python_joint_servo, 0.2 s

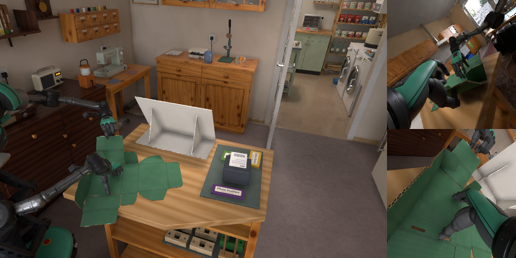R joints 57 23 -40 79 75 -80 -56, 559 -54 14, 10 3 -99, 3 100 4, 96, tips 15 -12 123, 21 106 124, 4 106 125, -13 107 122, -28 104 102. L joints 54 63 -52 93 144 -52 -83, 520 166 95, 20 -59 -78, -17 77 -62, 28, tips 17 -17 107, 16 -76 108, 6 -43 74, -10 -40 66, -22 -39 59. Torso joints 231. Base. Camera 801 -950 791, 11 86 -49, 99 -11 3
right.servo_j([0.992, 0.400, -0.698, 1.380, 1.302, -1.398, -0.985])
right.gripper.move(0.096)
right.move_thumb(0.015, -0.012, 0.123)
right.move_index(0.021, 0.106, 0.124)
right.move_middle(0.004, 0.106, 0.125)
right.move_ring(-0.013, 0.107, 0.122)
right.move_little(-0.028, 0.104, 0.102)
left.servo_j([0.940, 1.106, -0.906, 1.629, 2.518, -0.901, -1.451])
left.gripper.move(0.028)
left.move_thumb(0.017, -0.017, 0.107)
left.move_index(0.016, -0.076, 0.108)
left.move_middle(0.006, -0.043, 0.074)
left.move_ring(-0.010, -0.040, 0.066)
left.move_little(-0.022, -0.039, 0.059)
torso.move(0.231)
base.move(0.000, 0.000, 0.000)

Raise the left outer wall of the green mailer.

right.servo_j([0.980, 0.384, -0.718, 1.331, 1.284, -1.380, -0.995])
right.gripper.move(0.089)
right.move_thumb(0.024, 0.006, 0.127)
right.move_middle(0.002, 0.100, 0.128)
left.servo_j([0.961, 1.085, -0.914, 1.624, 2.496, -0.893, -1.420])
left.gripper.move(0.027)
left.move_thumb(0.017, -0.017, 0.106)
left.move_little(-0.021, -0.039, 0.059)
torso.move(0.230)
